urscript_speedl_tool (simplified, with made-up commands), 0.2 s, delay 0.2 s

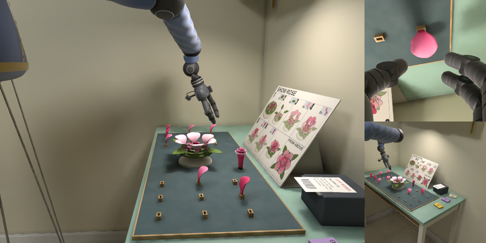R 150 269 1207, 41 91 4, 18 -12 98, 51, tips 0 -37 176, 15 36 178, -15 36 178. Base. Camera 1174, 0 23 97, 100 2 0

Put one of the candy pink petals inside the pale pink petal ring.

speedl(in_tool([0.033, -0.009, 0.066, 0.00, 0.05, -0.04]), a=5)
rq_move(181)
set_thumb([0.000, 0.005, 0.000])
set_index([0.000, 0.000, 0.000])
set_middle([0.000, -0.004, 0.000])
set_base([0.000, 0.000, 0.00])
